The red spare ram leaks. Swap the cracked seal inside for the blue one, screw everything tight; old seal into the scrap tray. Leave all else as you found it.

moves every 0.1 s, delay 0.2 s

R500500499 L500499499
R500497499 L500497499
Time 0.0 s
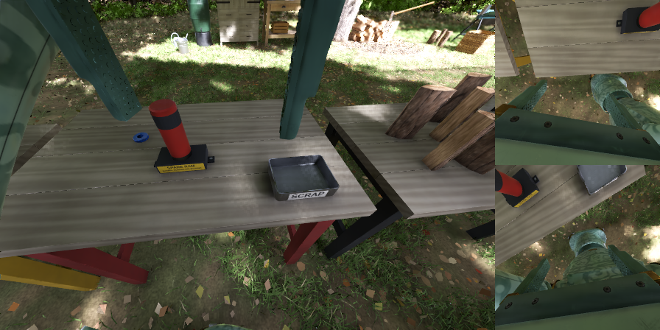C548 R490518277499600501598501482110e559482266 L387523292499600500598501481110e453497299 E510548

R500492498e499491495 L500492498e499494498
R500485497501500500500e499483491 L500485497501500500500e498488495
R499478496e498478489 L499478496e498482493
R499473497e497476488 L499474497e498478491
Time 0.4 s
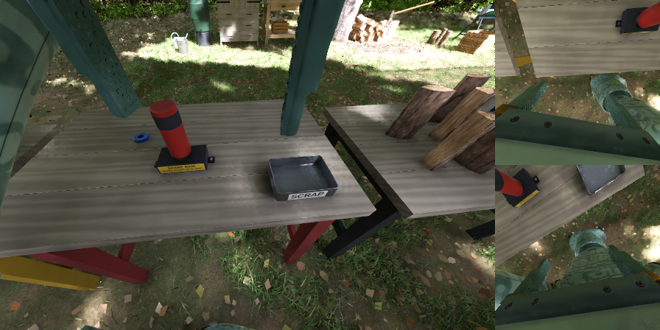C548 R490518277500600500598501482110e559483265 L388523293499600500598501481110e453498299 E510548

R500474499e497475488 L500474499e499478490
R500477499e498478490 L500477500e499480492
R500479499e498479492 L500479500e499482493
R500479500e498479492 L500479500e499481493
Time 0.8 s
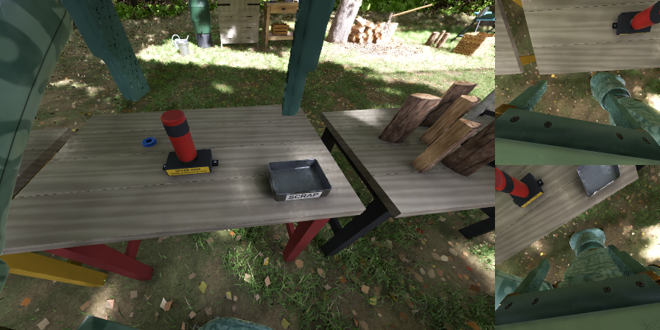C548 R491517282500600501598501482110e559482266 L388521297499600500598501482110e454498300 E510548

R500479500e498478492 L500479499e499481493
R500478499e497478491 L500478499e499480492
R500480500e498479492 L500480500e499481493
R500480500e498480493 L500480500e499481493
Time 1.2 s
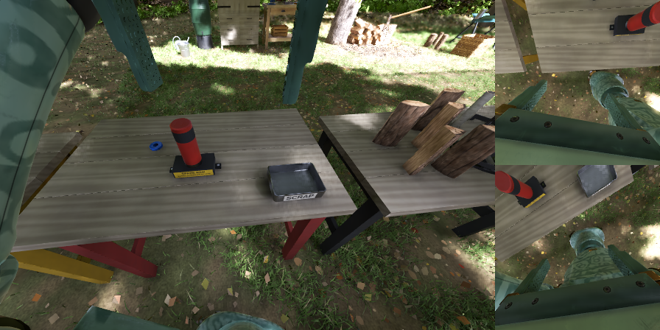C548 R492517287499600501598501482110e559482267 L389522302499600500598501482110e454500302 E510548

R500480500e497480493 L501479500e499481494
R500481500e497481494 L501480500e499483494
R500481501e498481494 L500482501e499483495
R500483501e498481496 L500484501e499484496
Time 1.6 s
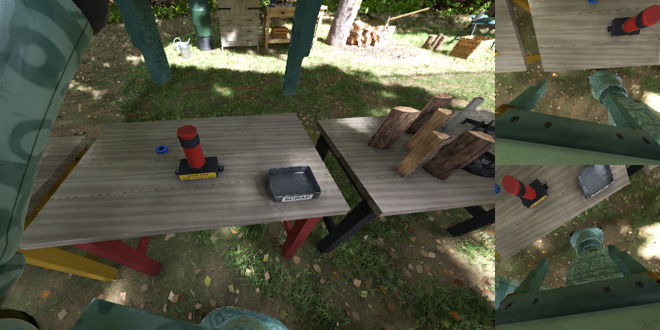C548 R492518291500600501598501482110e559482268 L390522306499600500598501482110e455501303 E510548

R500488501499500500500e500484498 L500488501e500488498
R501495501 L501494501499500500500
L501499501
hold
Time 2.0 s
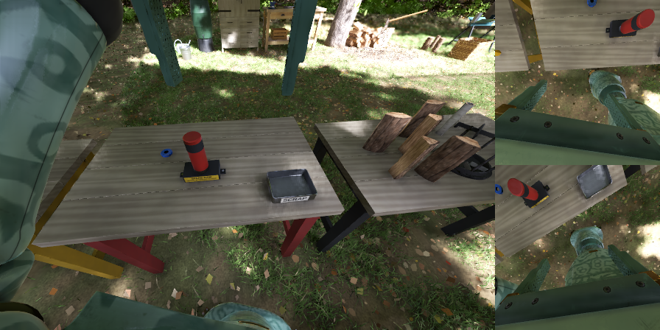C548 R493520296500600500598501482110e559483270 L391525311499600500598501481110e455503306 E510548

hold
hold
hold
B501503502
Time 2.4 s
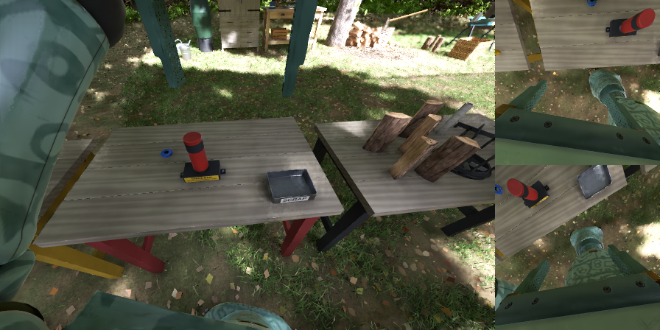C548 R493520296500600500598500482110e559483270 L391525311499600499598501481110e455503306 E510548

B502510507
B503519512
B504527518
B506534523
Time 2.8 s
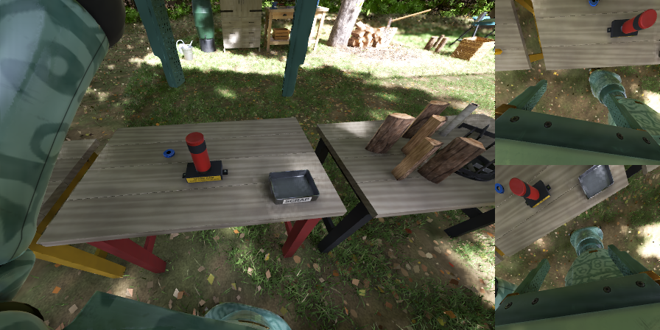C548 R493520296499600500598501482110e560483270 L391525311499600499598501481110e456503306 E510548

B507541527
B508547531
B509552535
B509557538
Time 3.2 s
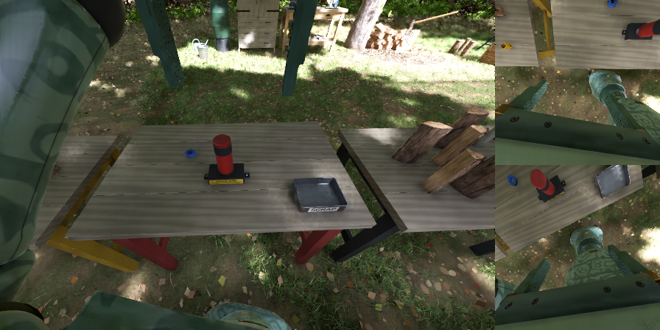C548 R493520296499600500598501482110e559483270 L391525311499600499598501481110e455503306 E510548

B509560540
B510563541
B510564542
B510564542
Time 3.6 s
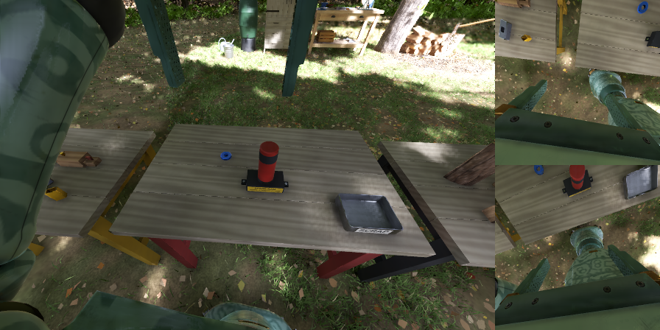C548 R493520296500600500598501482110e563483268 L391525311499600499598501481110e460503305 E510548

B510563542
B510561541
L500499499 B509558539
B508554536
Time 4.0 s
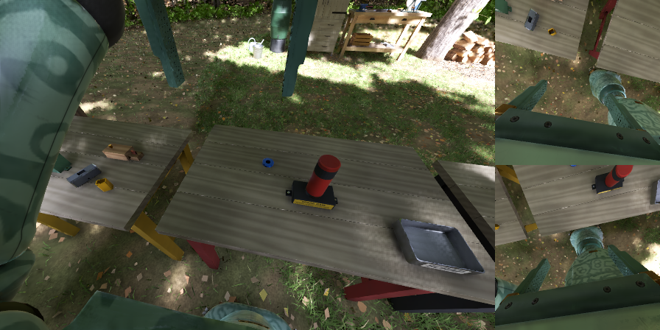C548 R493520296500600500598500482110e559483270 L391525311499600499598500481110e455503305 E510548

B508549533
B507544529
B507537524
B505529519
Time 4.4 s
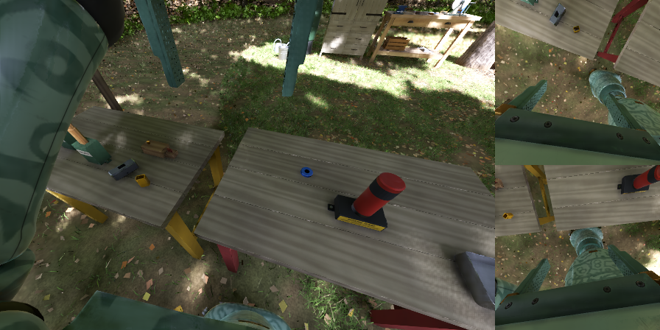C548 R493520296500600500598500482110e560483270 L391525311499600499598500481110e456503305 E510548

B504521515
B502514510
hold
hold
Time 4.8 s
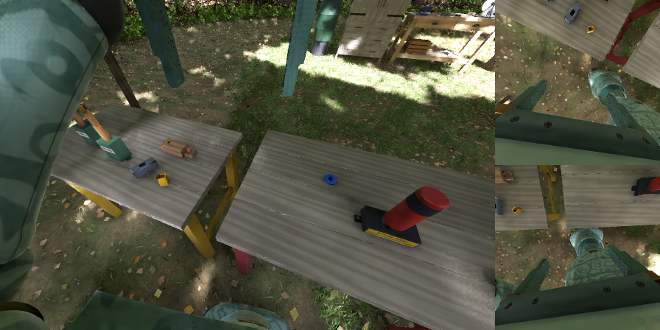C548 R493520296500600500598500482110e560483270 L391525311500600499598500481110e457503305 E510548

hold
hold
hold
hold
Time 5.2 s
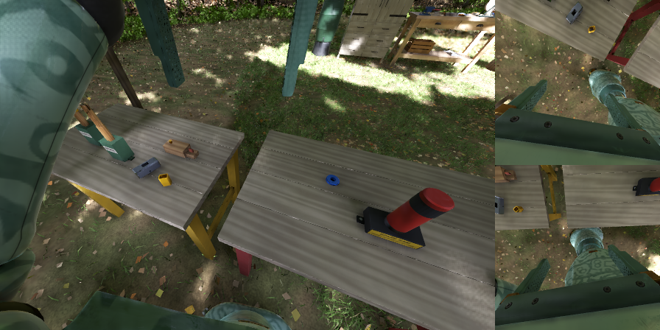C548 R493520296499600500598501482110e559483270 L391525311499600499598501481110e455503306 E510548

hold
hold
E492500
E469501
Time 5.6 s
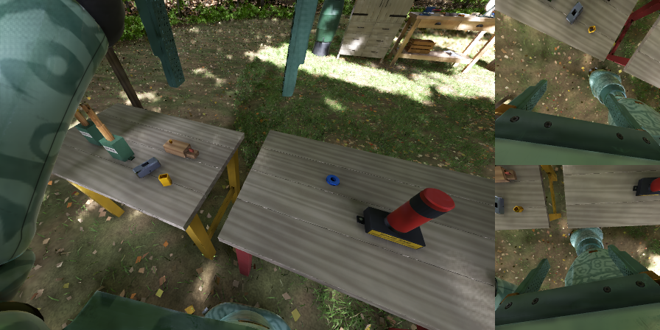C548 R493520296500600500598501482110e559483270 L391525311499600499598501481110e455503306 E510548

E435501
E402502
E380502
E374502
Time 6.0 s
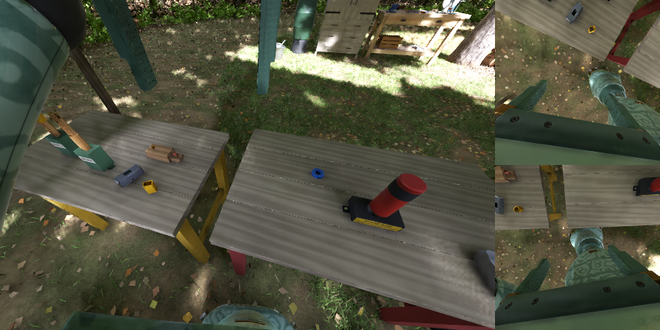C548 R483520294500600500600500497110e552483279 L380525294499600499600501497110e444503298 E502548

E386502
E414502
hold
hold
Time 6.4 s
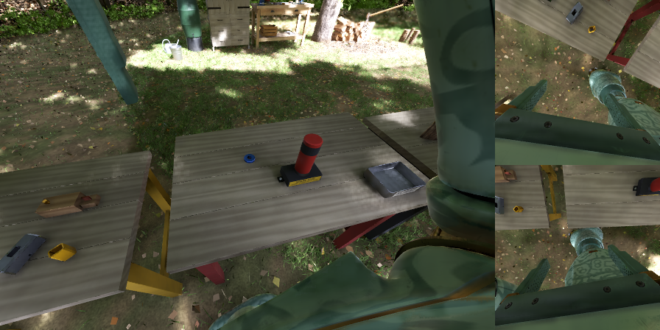C549 R454520279499600500589500546110e522483300 L364525229500600499589501545110e418503264 E473549

hold
hold
hold
hold
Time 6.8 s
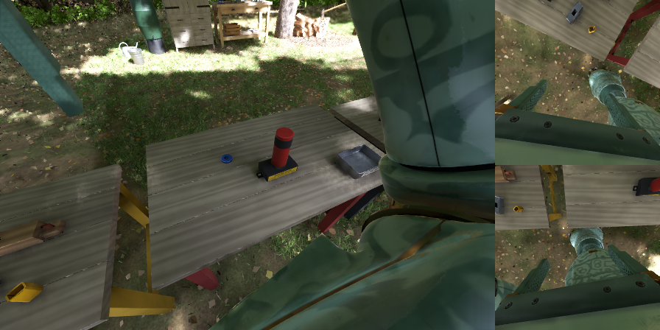C549 R448520274499600500583501556110e513483302 L365525213500600499583501556110e414502254 E466549

hold
R504502504500508500500
R510506509500518500500
R518511517500534500500
R524515524500547500500
R528518529500555499500
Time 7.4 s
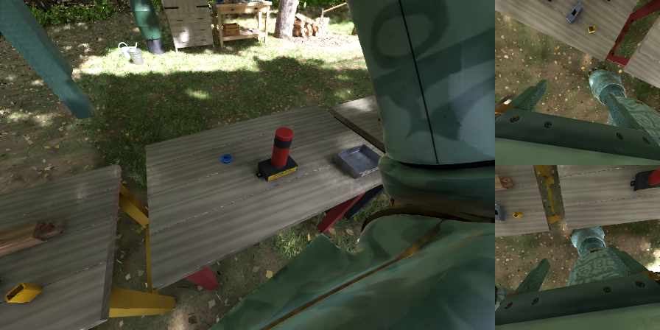C549 R451522276499600500591501540110e517484307 L365525213500600499583500556110e414502254 E466549

R529519530500558499496
R529519530501560499500
R529519530501560499500
R530519530501560500500
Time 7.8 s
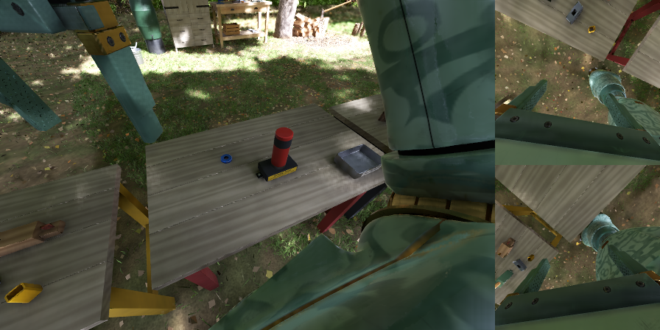C549 R461529287500600499596500473107e526487315 L365525213500600499583500556110e414502254 E466549

R530519530501560500500
R530519529500560500500
R529520529500560499497
R529519530500560499500
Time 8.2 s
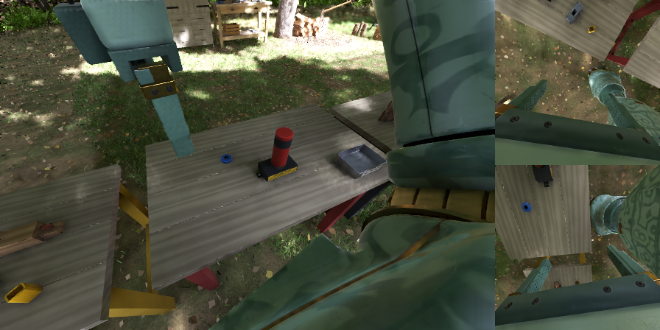C549 R475538301499600500531500405106e545494326 L365525213500600499583500556110e414502254 E466549

R529519530501560499500
R529519530501560499500
R529519529501560500500e534515503
R529519530501560500500
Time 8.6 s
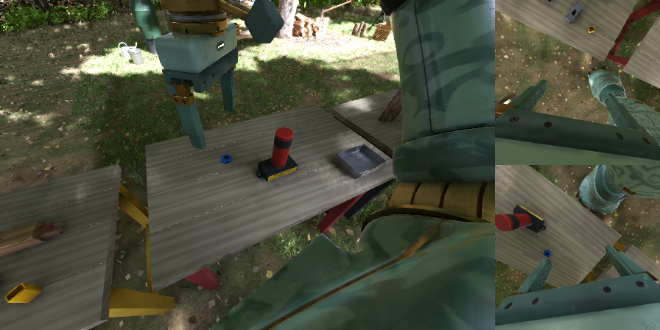C549 R486545312500600500456499410103e556500329 L365525213500600499583500556110e414502254 E466549

R529519530501560500497
R529519530500560499500
R529519530500559499497
R529519530501559499500
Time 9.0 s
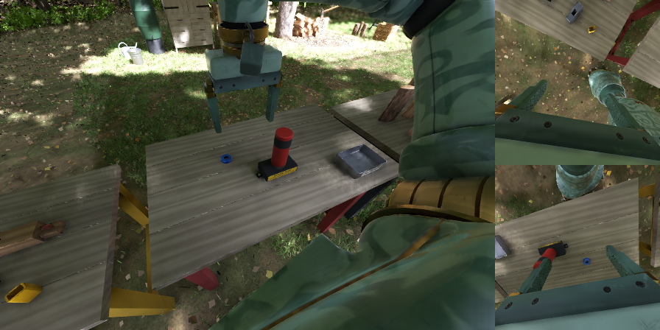C549 R498554325499600500403499476102e570508331 L365525213500600499583500556110e414502254 E466549

R529519529501560499500
R529519529501560500500
R529520530500560500500e523517493
R529519530500560499500
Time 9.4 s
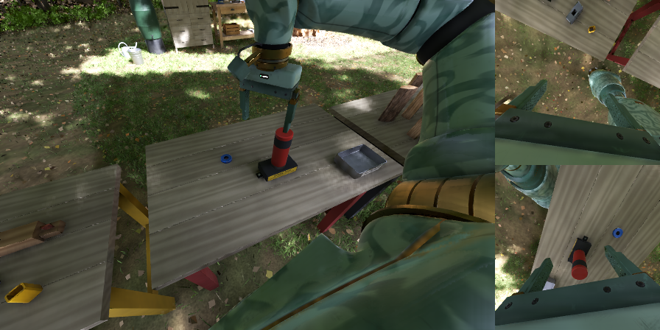C549 R510562338500600500419500559099e582517330 L365525213500600499583501556110e414502254 E466549

R528518530501559499497
R527518529501557499500
R525517527500553500500
R520513520500540500500
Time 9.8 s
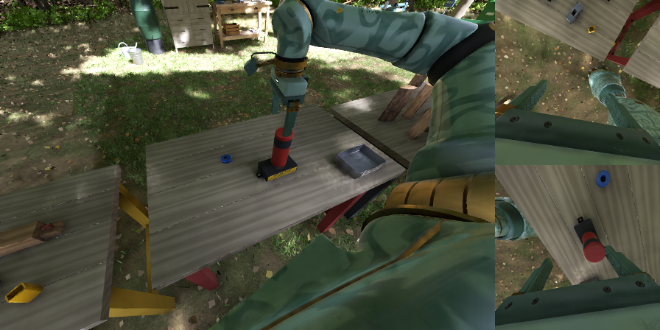C549 R523571351500600500493500600095e591525327 L365525213500600499583501556110e414503254 E466549

R513508512501526500500
R506503506501513500500
hold
hold
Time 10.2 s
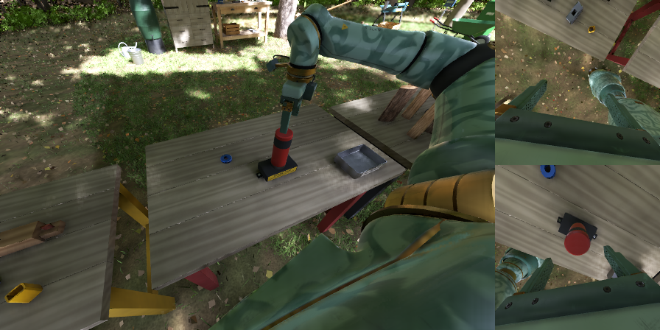C549 R531577359500600500551500586096e595530325 L365525213500600499583501556110e414503254 E466549

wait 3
R500499499
hold
R500499499
hold
hold
